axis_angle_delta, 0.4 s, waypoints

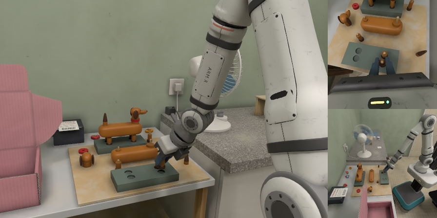R 506 -138 75, 60 -6 -80, -9 -100 0, 17. Camera -6 389 445, 67 -69 -26, -70 -71 5

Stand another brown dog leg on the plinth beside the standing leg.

position: 0.0 0.1 -0.6; rotation: 0.38 -0.19 0.91 0.1; gripper: 0.0
